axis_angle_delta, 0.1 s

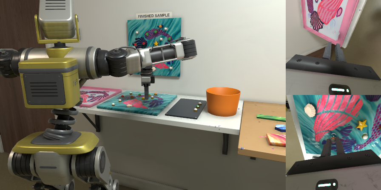R 385 -307 60, 1 0 -100, 100 1 1, 16. L 444 282 131, 54 -20 -82, -77 28 -57, 14. Base. Camera -869 -394 416, 96 8 -27, 8 -100 -2

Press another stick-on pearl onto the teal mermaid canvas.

right position: 0.0 0.0 -0.2; rotation: -0.17 0.81 0.57 0.1; gripper: 0.0
left position: 0.0 0.0 0.0
base: 0.0 0.0 0.0
